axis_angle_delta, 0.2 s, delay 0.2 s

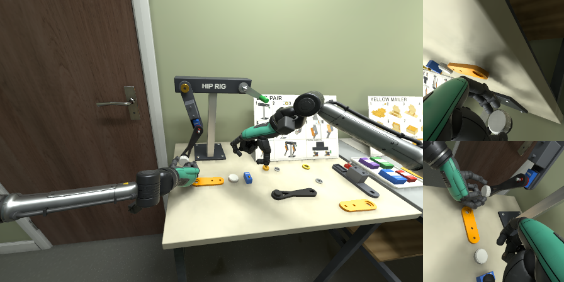R 573 -200 129, 0 0 -100, 71 70 0, 30, tips 16 16 107, 16 78 107, 6 43 74, -10 40 66, -21 39 60. L 668 1 63, 100 -1 -2, 3 76 65, 36, tips 14 -20 125, 24 -72 126, 7 -71 125, -10 -43 56, -22 -42 51. Base. Camera 213 -15 406, 86 -16 -48, -16 -99 4

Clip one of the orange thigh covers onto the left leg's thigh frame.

right position: 4.5 7.8 -6.9; rotation: 0.00 -0.02 -1.00 35.9; gripper: 3.0; thumb: 0.0 0.0 0.0; index: 0.0 0.0 0.0; middle: 0.0 0.0 0.0; ring: 0.0 0.0 0.0; little: 0.0 0.0 0.0
left position: -7.6 4.8 3.1; rotation: 0.05 1.00 0.01 15.1; gripper: 5.3; thumb: 0.1 0.7 -0.1; index: 0.0 -0.9 0.0; middle: 0.0 -1.0 0.0; ring: 0.0 0.3 0.8; little: 0.1 0.2 0.6
base: 0.0 0.0 0.0
